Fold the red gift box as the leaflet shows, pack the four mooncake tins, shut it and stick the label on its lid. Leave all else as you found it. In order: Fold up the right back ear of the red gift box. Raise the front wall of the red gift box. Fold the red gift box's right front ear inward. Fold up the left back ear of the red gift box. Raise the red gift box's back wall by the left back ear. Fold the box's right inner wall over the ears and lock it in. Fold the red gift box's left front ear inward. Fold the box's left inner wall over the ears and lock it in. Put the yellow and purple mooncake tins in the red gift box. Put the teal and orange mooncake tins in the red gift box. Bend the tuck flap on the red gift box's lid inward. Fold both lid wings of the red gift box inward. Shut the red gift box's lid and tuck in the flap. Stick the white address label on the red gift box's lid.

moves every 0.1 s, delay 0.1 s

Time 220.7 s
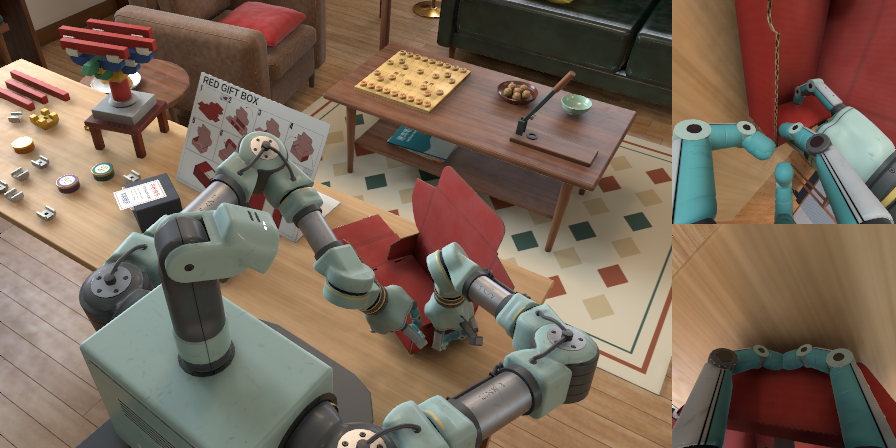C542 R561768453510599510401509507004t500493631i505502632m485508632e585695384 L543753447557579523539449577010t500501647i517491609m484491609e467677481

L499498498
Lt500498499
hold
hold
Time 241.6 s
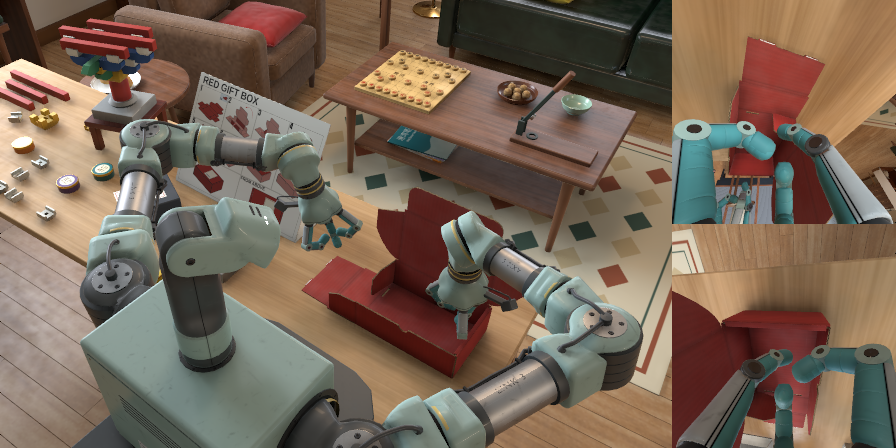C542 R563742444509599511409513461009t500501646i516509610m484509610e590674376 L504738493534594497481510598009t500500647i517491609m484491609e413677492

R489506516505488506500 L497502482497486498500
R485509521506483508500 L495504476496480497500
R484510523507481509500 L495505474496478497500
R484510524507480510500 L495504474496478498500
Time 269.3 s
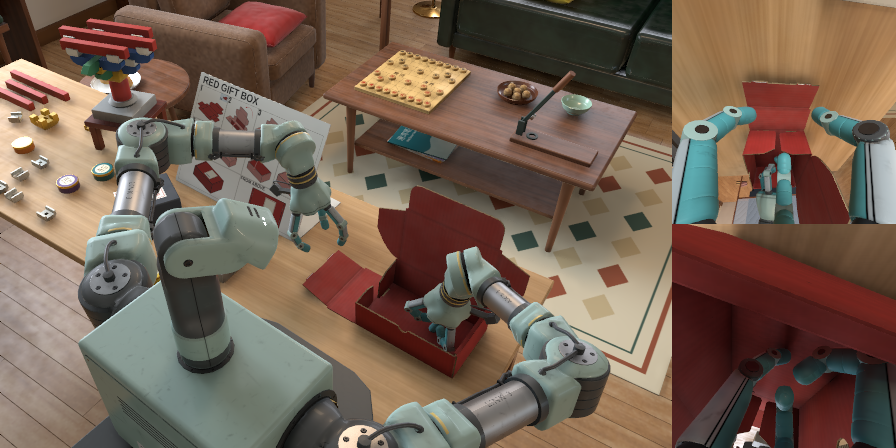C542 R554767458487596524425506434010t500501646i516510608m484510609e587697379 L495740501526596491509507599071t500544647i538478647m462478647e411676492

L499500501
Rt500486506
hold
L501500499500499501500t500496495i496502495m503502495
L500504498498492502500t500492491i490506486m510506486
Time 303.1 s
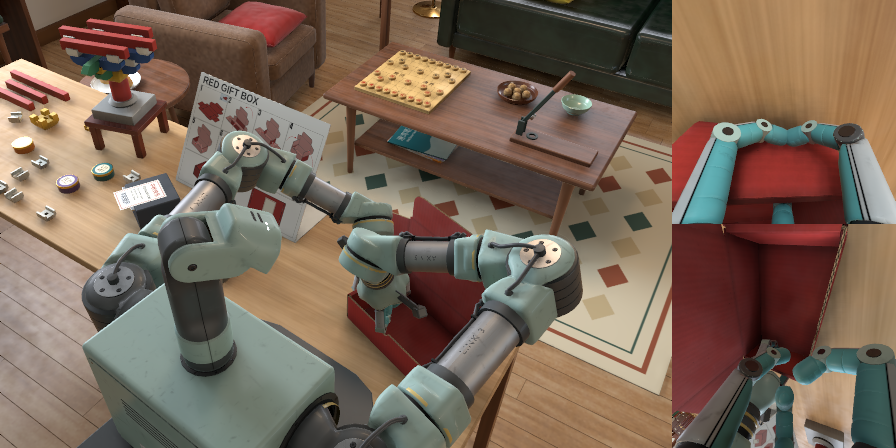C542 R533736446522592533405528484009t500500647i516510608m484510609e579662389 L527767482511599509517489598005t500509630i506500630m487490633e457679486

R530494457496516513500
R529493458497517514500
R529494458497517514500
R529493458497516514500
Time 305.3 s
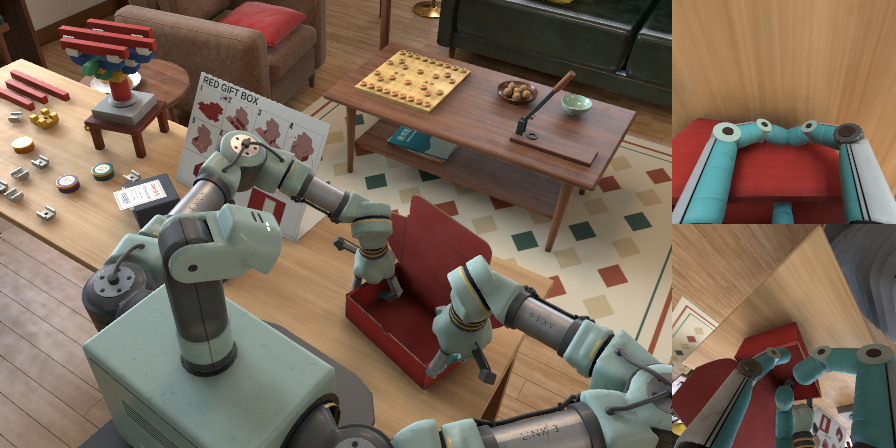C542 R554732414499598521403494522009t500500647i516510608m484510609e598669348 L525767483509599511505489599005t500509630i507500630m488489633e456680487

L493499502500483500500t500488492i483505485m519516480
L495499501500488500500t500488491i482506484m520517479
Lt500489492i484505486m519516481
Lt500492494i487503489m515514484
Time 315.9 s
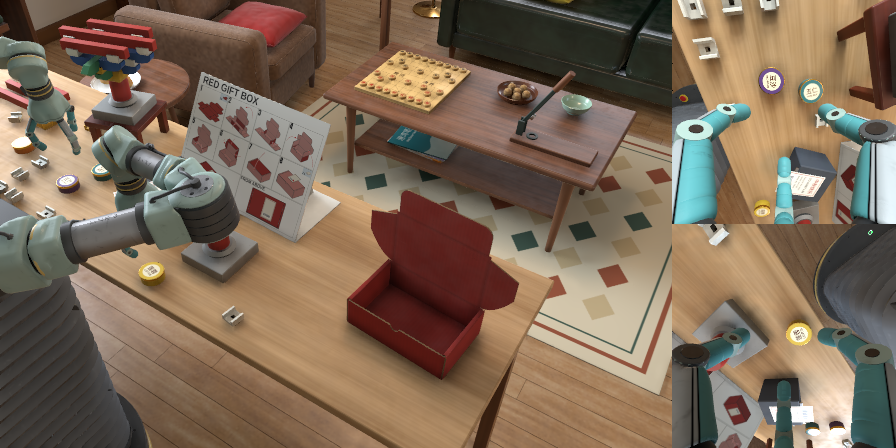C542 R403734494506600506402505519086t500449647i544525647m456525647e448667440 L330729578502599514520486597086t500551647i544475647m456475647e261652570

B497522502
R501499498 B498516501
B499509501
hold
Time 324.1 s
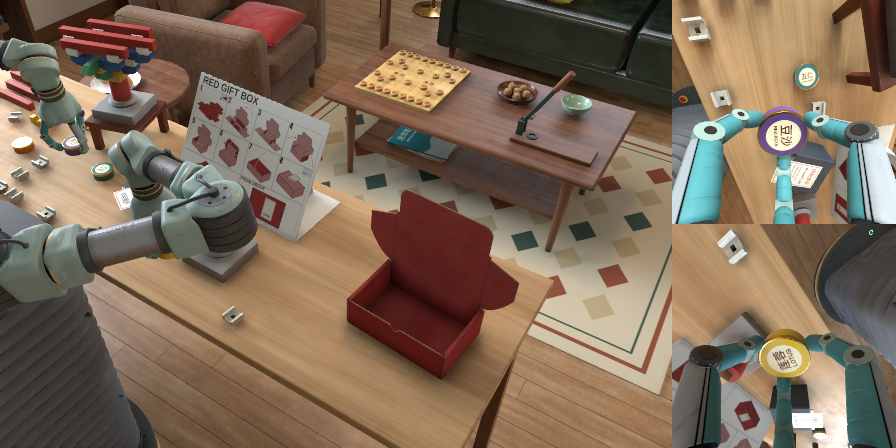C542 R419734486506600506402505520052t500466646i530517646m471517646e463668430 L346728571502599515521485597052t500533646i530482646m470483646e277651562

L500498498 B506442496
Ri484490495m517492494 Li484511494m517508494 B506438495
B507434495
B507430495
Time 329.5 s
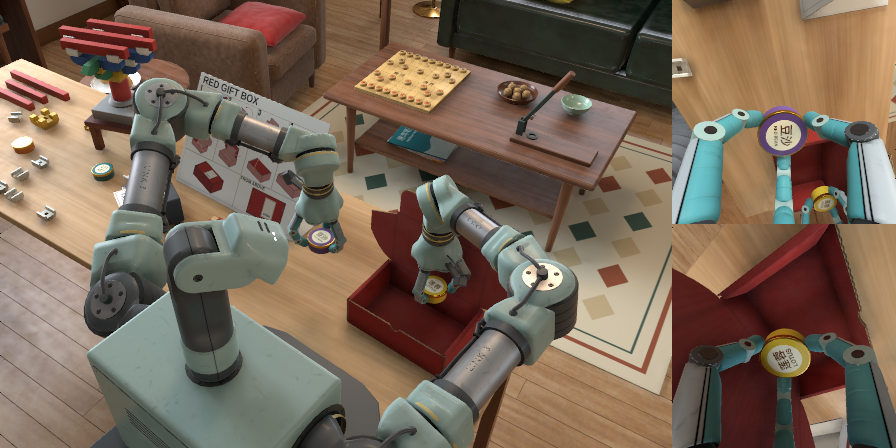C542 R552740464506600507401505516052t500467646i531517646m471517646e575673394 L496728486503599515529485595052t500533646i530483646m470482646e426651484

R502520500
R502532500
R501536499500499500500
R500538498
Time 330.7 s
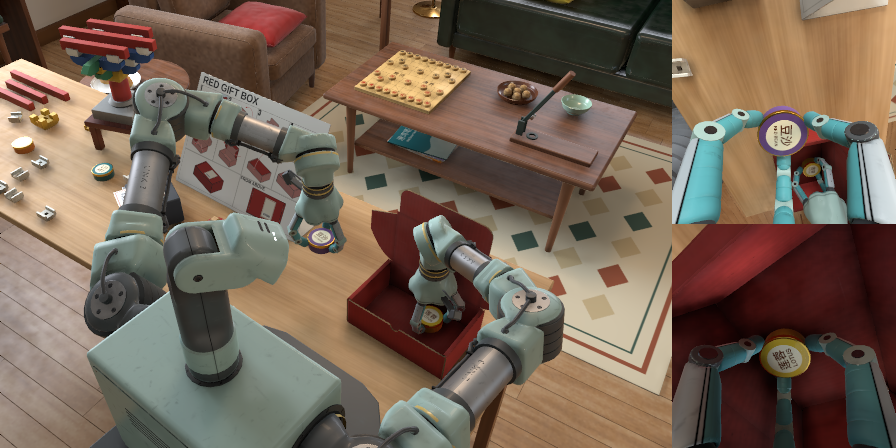C542 R553765464506600507401504515053t500466646i531518646m470517646e574689396 L496728486503599515529485595052t500533646i530483646m470482646e426651484

Rt500497500i503501500m497502500
Rt500496500i503502500m497502500
Rt500493500i506504500m494504500
Rt500494500i504503500
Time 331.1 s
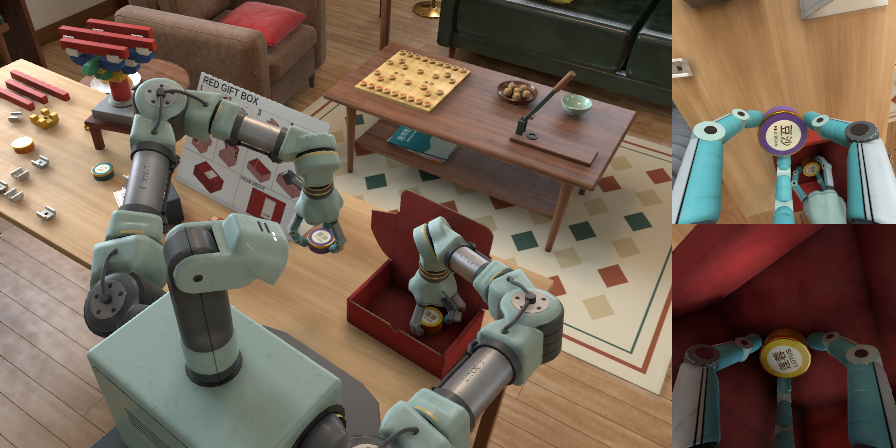C542 R553765464506600507401505515063t500461646i535520646m467520647e574689396 L496728486503599515529485595052t500533646i530483646m470482646e426651484

Rm496502500
hold
R500494499
R500475499 Li482509494
R500453499
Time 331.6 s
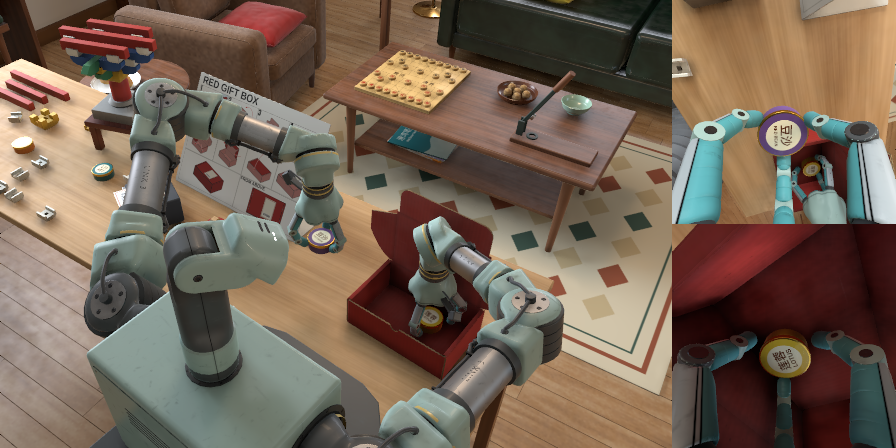C542 R553764464506600507401505515070t500457646i537522646m463521646e574688396 L496728486503599515529485595052t500533646i530483646m470482646e426651484

R500436499
R500434495500499500500t500495500i504502500m496502500
R503449480499493499500t500492500i507504500m493504500
R507468463499487498500 L503499498
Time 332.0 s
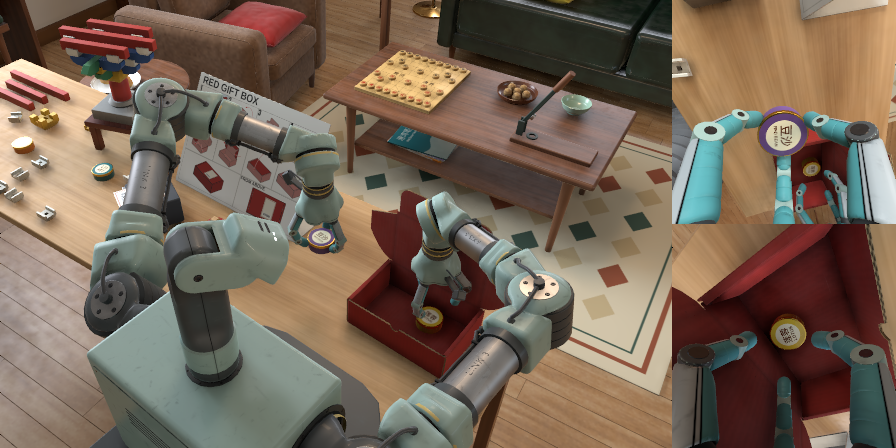C542 R553745463506600507401505515074t500455646i539523646m461522646e576674393 L496728486503599515529485595052t500533646i530482646m470482646e426651484

R511482450499482497500 L518504493500498500500
R512487445499480497500 L536510487500496500500
R512487445498479496500 L550515482500495500500
R512488445498479496500 L554517481500495500500
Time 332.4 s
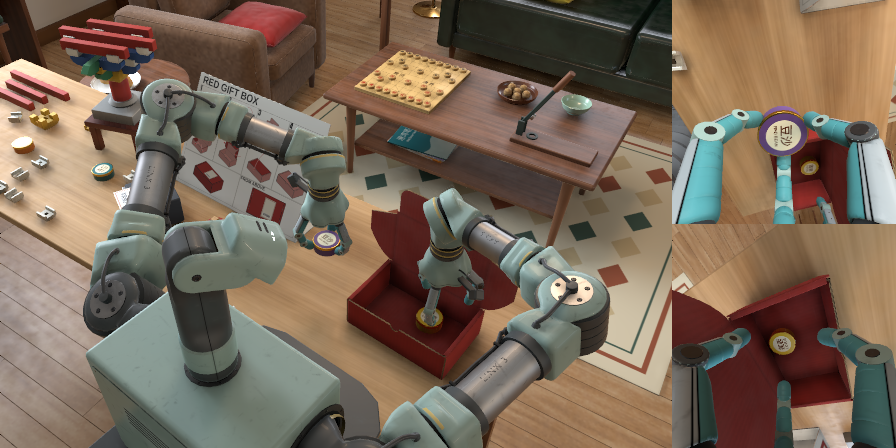C542 R556738448508599508401508494085t500449646i544526646m456525646e586668380 L502730484502599515526485595052t500533646i530482646m470483646e437653484

R511487445498479496500 L555517481500495500500
R511487445498480497500 L554516481500495500500
R511487445498480497500e517484455 L554516481501495500500
R511488446498480497500 L550515482501495499500
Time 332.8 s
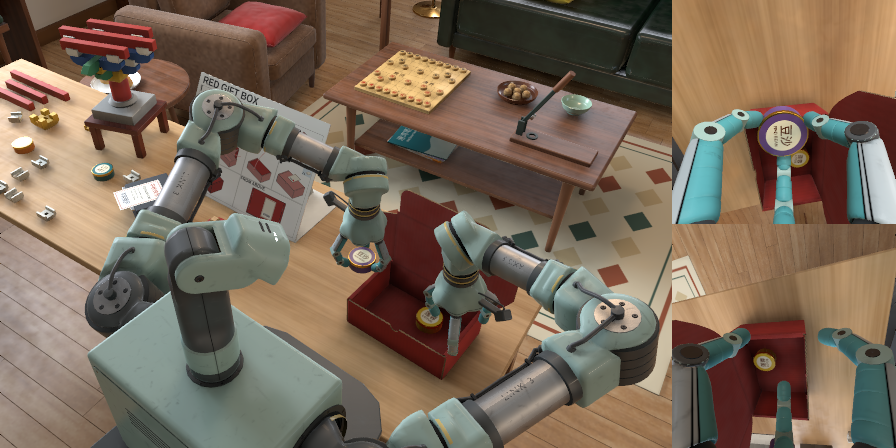C542 R560734429511599508406512470085t500449646i544526646m456525646e593662364 L521736478501599515520485597052t500533646i530482646m470483646e457657481

R511487446498480496500 L535511487
R509488449498481496500 L517505493500498499500
R506491464499486497500 L504500498
R501495481
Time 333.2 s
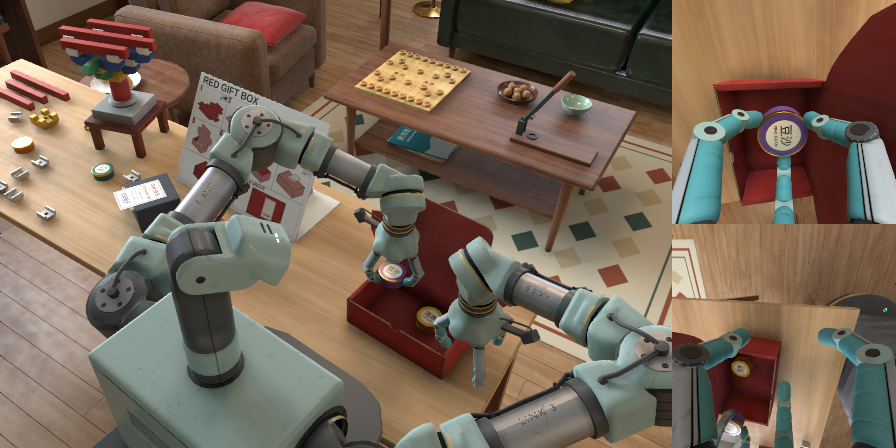C542 R564730411513599509416516448085t500449646i544526646m456525646e597658348 L533740473500599515516485597052t500533646i530482646m470483646e466661477

hold
hold
hold
hold
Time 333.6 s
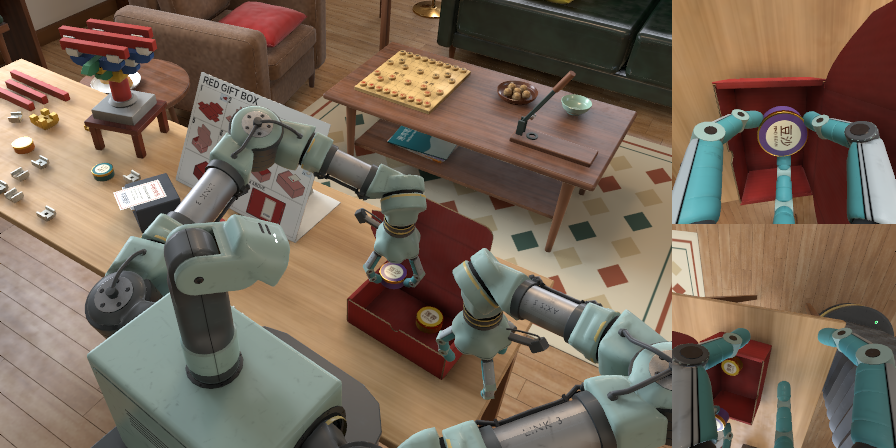C542 R564729408513599509418516445085t500449646i544526646m456525646e597658347 L533740473501599515516485598052t500533646i530482646m470483646e466661477

hold
L498497499
R498498500 L498497500
hold
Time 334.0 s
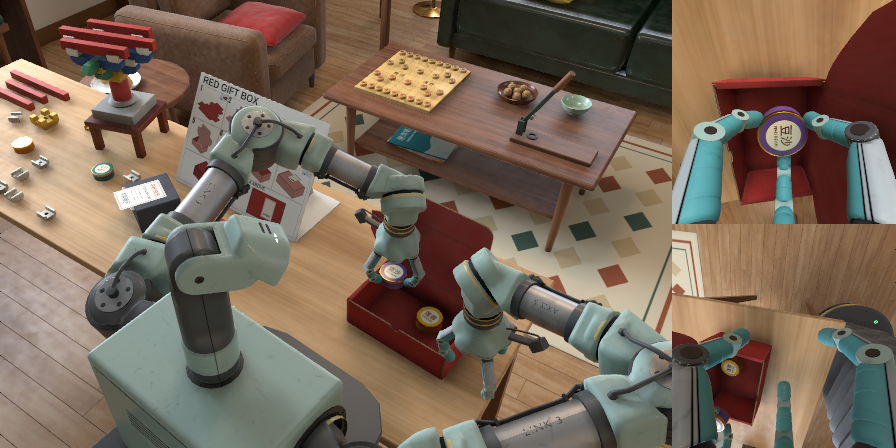C542 R564729408513599509418516445085t500449646i544526646m456525646e597658347 L533740473501599515516485597052t500533646i530482646m470483646e466660477

Li483510494m517509494
hold
hold
L497510500
L496522502
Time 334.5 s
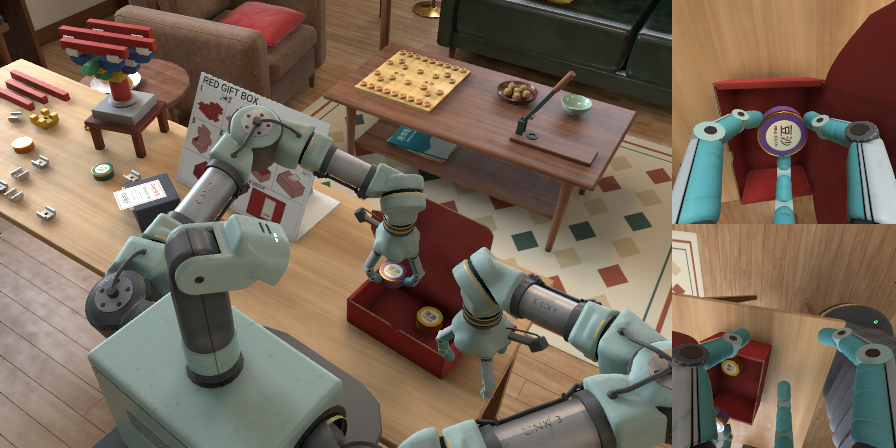C542 R564729408513599509418516445085t500449646i544526646m456525646e597658347 L533740474501599515516485597052t500533646i530482646m470483646e466661478

L496533502
L498536501
L499538500
L499537499
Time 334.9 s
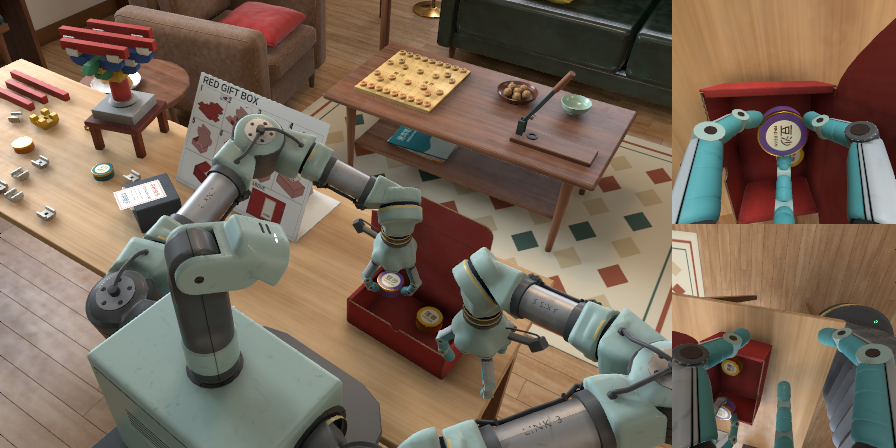C542 R564729408513599509418516445085t500449646i544526646m456525646e597658347 L532751474501599515516485598052t500533646i530482646m470483646e467669479

L499530499
L499522499
L499516499
L498513500t500491498i487508496m513507496
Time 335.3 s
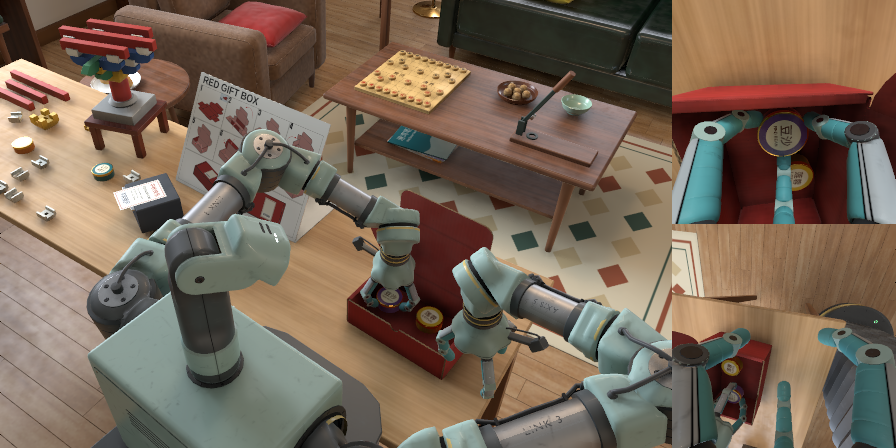C542 R564729408513599509418516445085t500449646i544526646m456525646e597658347 L532762474501599515516485597052t500533646i530482646m470483646e469675479

L498509500t500497499i496503499m504502499
Lt500501500i501500500m499500500
Lt500502500i502499500m498499500
Lt500503500i502498500m497498500
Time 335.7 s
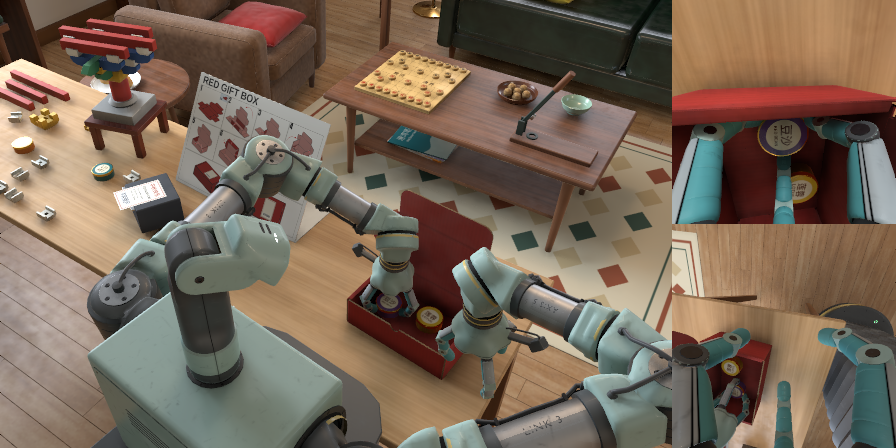C542 R564729408513599509418516445085t500449646i544526646m456525646e597658347 L532765474501599515516485598056t500535646i532482647m469482646e469677479

Lt500504500i503498500m496498500
Lt500507500i505497500m494497500
Lt500506500
Lm497498500
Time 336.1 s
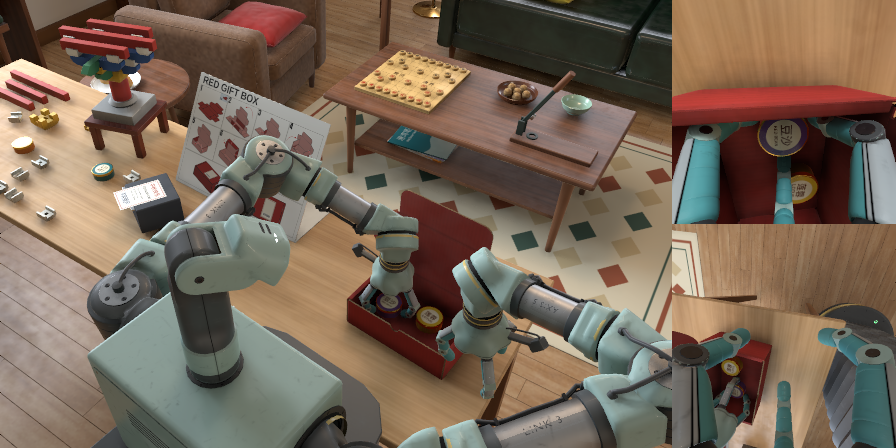C542 R564729408513599509418516445085t500449646i544526646m456525646e597658347 L532765474501599515516485597067t500541646i536479647m464479646e469677479

hold
L499495499
L499476499
L499453500
L499436500
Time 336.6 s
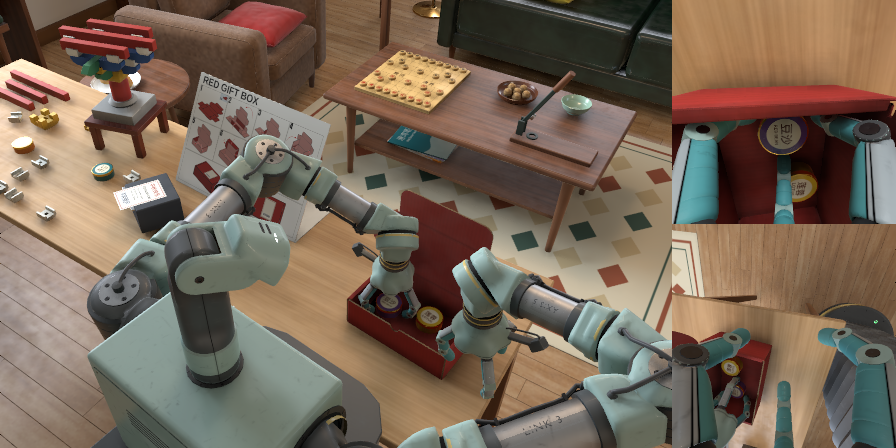C542 R564729408513599509418516445085t500449646i544526646m456525646e597658347 L532761474501599515516485597070t500543646i537478647m463478646e468673479

L498434499499499500500t500505500i504498500m496498500e492456495
L491451498498493500500t500508500i507496500m493496500
L485470497497486500500
L479487497496480500500
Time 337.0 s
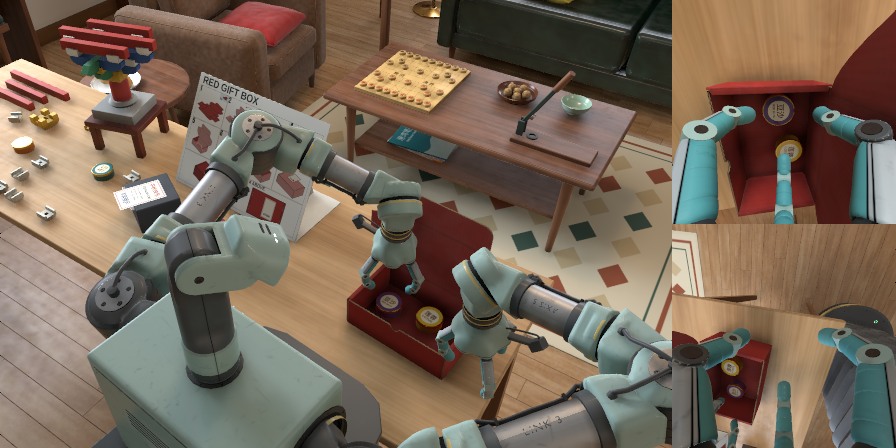C542 R564729408513599509418516445085t500449646i544526646m456525646e597658347 L531742474500599514512486598080t500548646i541476647m458476646e464660478

L477492497496478500500
L476493497496477500500
L476492496496477500500
L476492496496477500500
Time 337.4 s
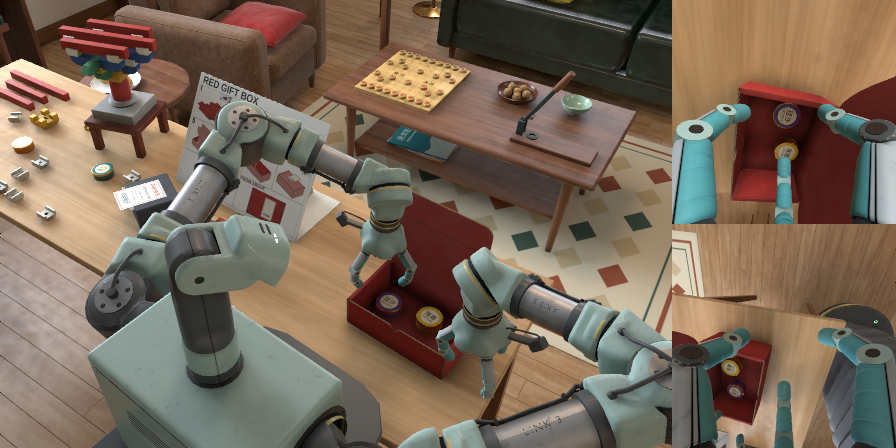C542 R564729408513599509418516445085t500449646i544526646m456525646e597658347 L523739473497600509487490599085t500551646i544475647m456475646e458660481

L477492496496478500500
L477493497496478500500
L477493497496478499500
L476493497496477499500
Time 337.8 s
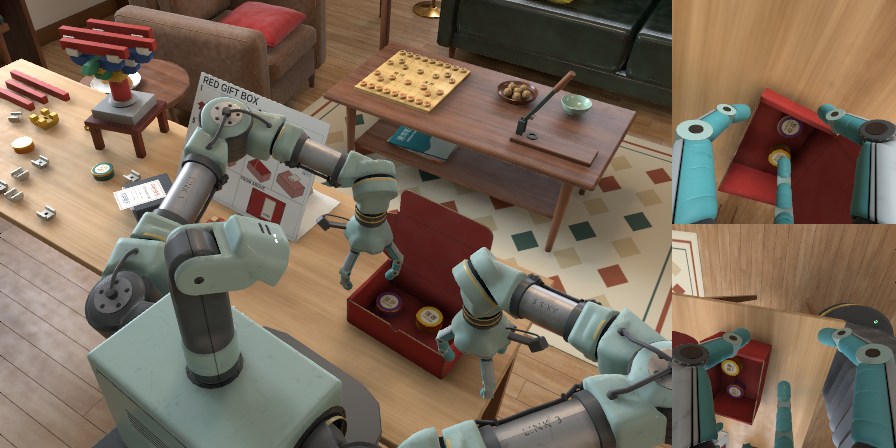C542 R564729408513599509418516445085t500449646i544526646m456525646e597658347 L516737472496600504461495592085t500551646i544475647m456475646e450660483

L476492496496477500500
L477492496495478500500
L477492496495478500500
L477493496496478500500
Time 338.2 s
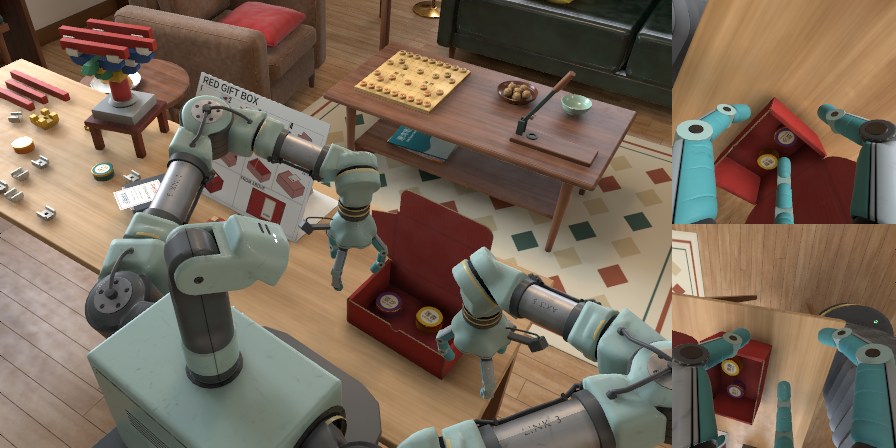C542 R564729408513599509418516445085t500449646i544526646m456525646e597658347 L508734471496600497438500578085t500551646i544475647m456475646e441660486

L476493496496478500500
L476493496496478500500
L476492497496477499500
L477493496496477500500
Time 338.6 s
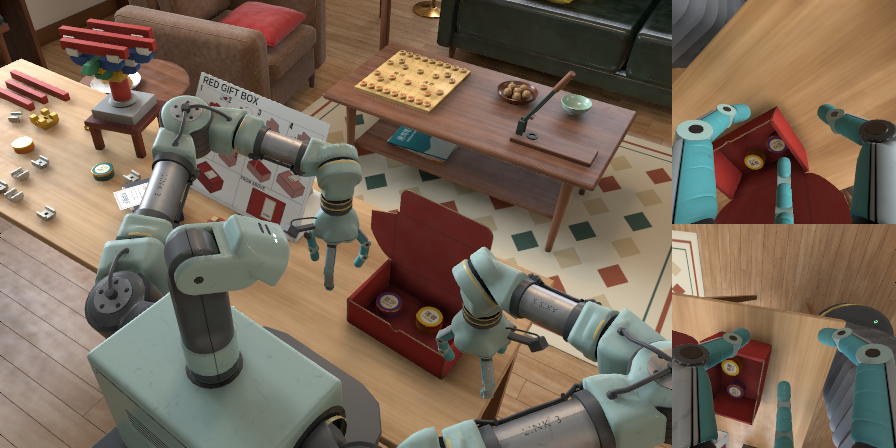C542 R564729408513599509418516445085t500449646i544526646m456525646e597658347 L500732470498600492419503559085t500551646i544475647m456475646e432662487

L477492496496478500500
L477493496496478500500
L478493496496479500500
L484495497497485500500
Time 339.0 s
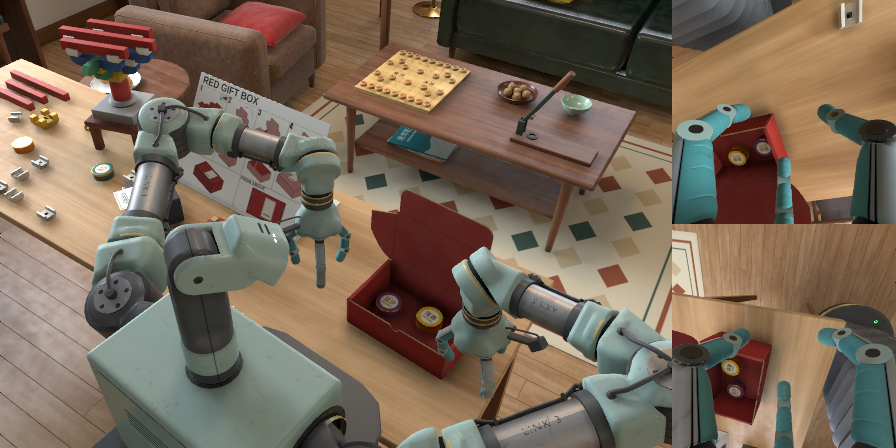C542 R564729408513599509418516445085t500449646i544526646m456525646e597658347 L492730469501599487407506535085t500551646i544475647m456475646e421663488

hold
hold
hold
hold
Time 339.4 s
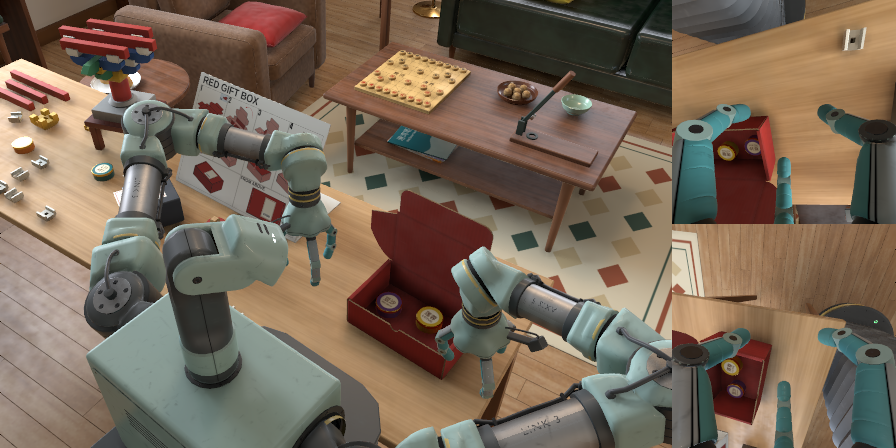C542 R564729409513599509418516445085t500449646i544526646m456525646e597658347 L489729468502599485404506526085t500551646i544475647m456475646e419664487

hold
hold
L500499499
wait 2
B500501500
B500504500
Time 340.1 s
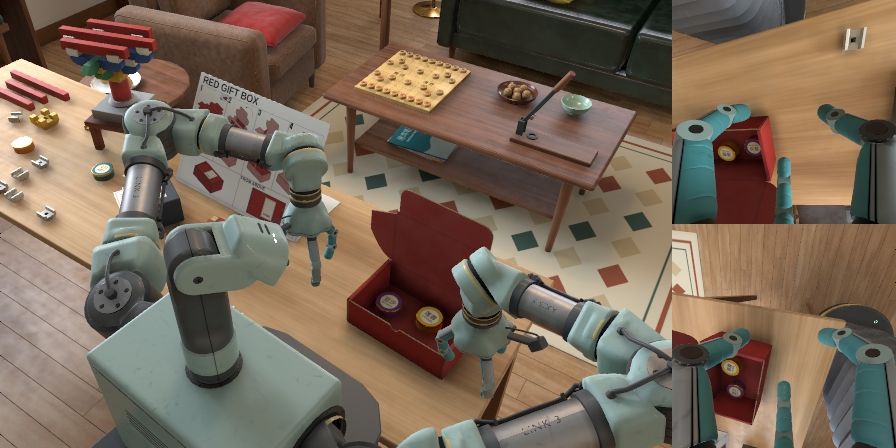C542 R564729408513599509418516445085t500449646i544526646m456525646e597658347 L490729468502599485404506526085t500551646i544475647m456475646e419664488

B499509501
B499514501
B499520502
B499525502
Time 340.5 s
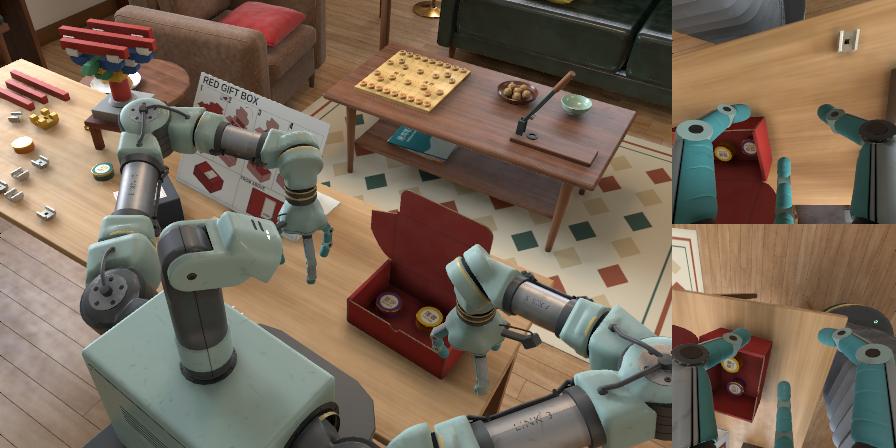C542 R560729411513599509418516445085t500449646i544526646m456525646e593658351 L485729471502599485404506526085t500551646i544475647m456475646e414664490

B498529502
B498533502
B498538503
B497542503
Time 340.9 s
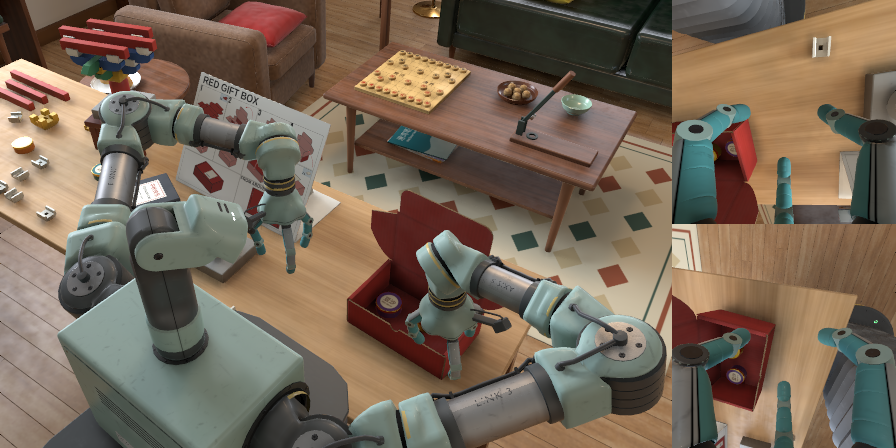C542 R549729420513599510418516444085t500449646i544526646m456525646e582658359 L474729479502599485403506525085t500551646i544475647m456475646e403664498

B497546504
B497550504
R498498500 B497555504
B496558504
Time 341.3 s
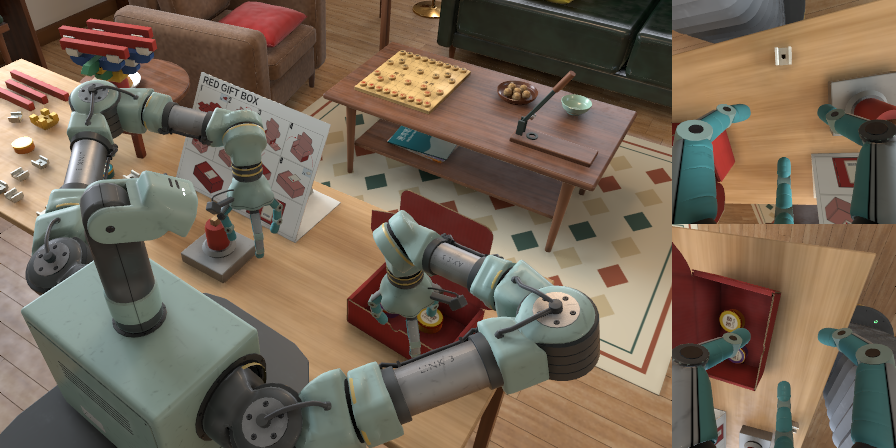C542 R531729433513599510419516443085t500449646i544526646m456525646e565658372 L456729491502599485403506524085t500551646i544475647m456475646e385664509

B496561505
B496564505
B495567505
B495570505
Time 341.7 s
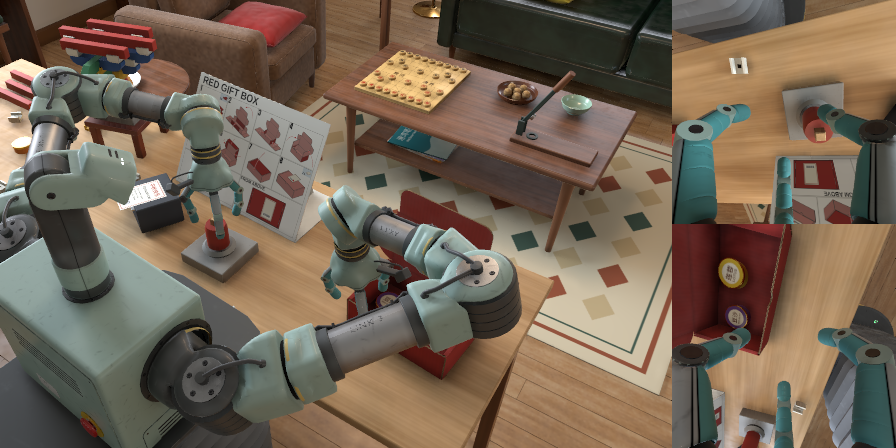C542 R509729448513599510420516442085t500449646i544526646m456525646e544658388 L433729506503599485403506523085t500551646i544475647m456475646e361664523

B495572506
B495575506
B495576506
B495577506
